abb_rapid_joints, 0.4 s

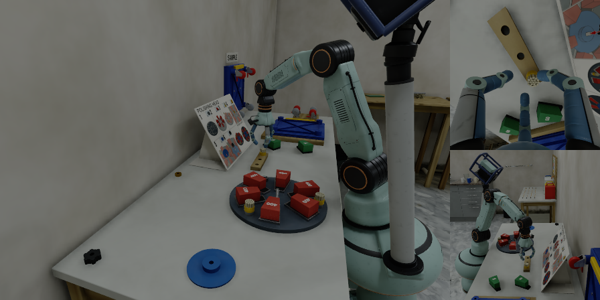R joints 39 8 100 9 63 18, 360 -269 90, -1 1 -100, 50 -87 -1, 47, tips 0 -31 147, 28 16 146, -27 15 146. Torso joints 87. Base. Camera 152 868 499, 31 -88 -36, -94 -33 0
MoveAbsJ [39.1,8.0,100.0,9.0,63.0,17.5], vmax, fine, tool0;
g_MoveTo 47.2;
Set_thumb [0.0,-31.4,146.8];
Set_index [27.6,16.0,146.1];
Set_middle [-27.4,15.5,146.4];
Set_torso [87.0];
Set_base [0.0,0.0,0.0];

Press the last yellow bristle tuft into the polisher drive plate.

MoveAbsJ [40.7,11.5,97.8,9.1,61.7,15.7], vmax, fine, tool0;
Set_index [28.3,16.4,146.1];
Set_middle [-27.6,15.9,146.4];
Set_base [-0.1,0.2,0.0];
